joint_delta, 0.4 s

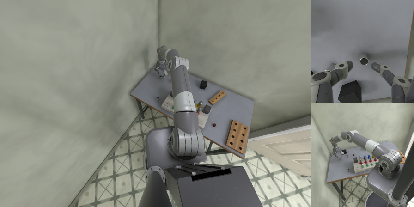R joints 9 77 17 44 -38 69 -53, 822 -45 886, 5 -1 -100, 79 62 4, 45, tips 0 -35 176, 30 124 157, 0 33 178, -30 123 159. Torso joints 877. Camera 6 147 1728, 48 -8 -87, -16 -99 0

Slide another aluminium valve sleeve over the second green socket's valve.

R493529499460498505489501t500500500i500499501m500500500r500502498
